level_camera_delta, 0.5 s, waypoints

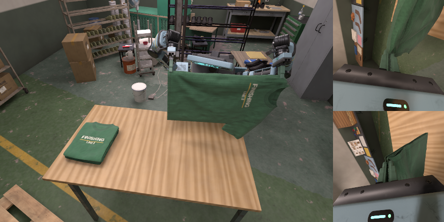R 30 498 949, -5 71 -70, 7 70 71, 4. L 657 501 888, -6 72 -70, 7 70 71, 4. Base. Camera 1045, 1 65 76, 100 -1 0

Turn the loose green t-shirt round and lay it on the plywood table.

R500500500500500500498 L500500500500500500499 B496534473
